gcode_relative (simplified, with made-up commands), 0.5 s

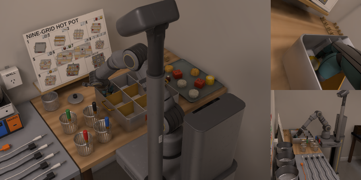R 515 8 34, 0 0 -100, 50 -87 0, 24, tips 13 14 104, 12 63 105, 5 38 53. Base. Camera -649 624 1109, 65 -44 -62, -58 -81 -3

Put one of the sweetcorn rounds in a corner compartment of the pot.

G91 G1 X0.0 Y0.0 Z0.0 A0.0 B0.0 C0.0 S34.7
M100 (thumb) -0.9 -24.6 3.4
M100 (index) -2.7 24.7 4.2
M100 (middle) 0.0 -1.7 6.9
